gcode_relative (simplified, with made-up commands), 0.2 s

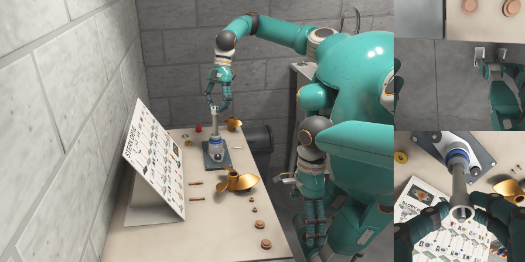R 440 -160 1006, 21 24 -95, -72 70 2, 22, tips 0 -19 146, 12 19 147, -12 22 147. L 276 307 907, 0 0 -100, 0 -100 0, 126, tips 0 75 145, 12 -74 147, -12 -74 147. Base. Camera 535 842 1453, -2 -88 -47, -100 5 -5

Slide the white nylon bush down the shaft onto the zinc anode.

T1 G91 G1 X0.3 Y-0.1 Z-3.9 A0.4 B-0.3 C0.0 S7.2
